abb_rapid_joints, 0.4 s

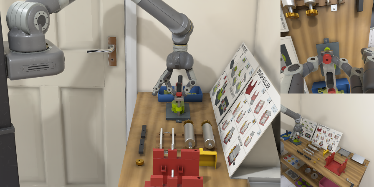R joints -33 65 -51 90 41 65 162, 664 -12 925, 0 0 -100, -79 62 0, 22, tips 0 -24 176, 30 99 175, 0 21 177, -30 107 171. Torso joints 886. Base. Camera -260 -1647 1551, 39 86 -32, 91 -41 0
MoveAbsJ [-32.6,65.4,-50.9,89.7,41.4,64.6,162.4], vmax, fine, tool0;
g_MoveTo 21.7;
Set_thumb [0.0,-24.0,175.5];
Set_index [30.3,99.4,174.9];
Set_middle [0.0,21.1,177.2];
Set_ring [-30.3,106.6,171.2];
Set_torso [885.9];
Set_base [0.0,0.0,0.0];

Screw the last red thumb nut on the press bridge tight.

MoveAbsJ [-32.8,65.5,-51.2,89.7,41.7,65.0,164.0], vmax, fine, tool0;
g_MoveTo 7.1;
Set_thumb [0.0,-13.9,172.2];
Set_index [30.3,99.2,175.1];
Set_middle [0.0,6.3,171.7];
Set_ring [-30.3,108.3,170.4];
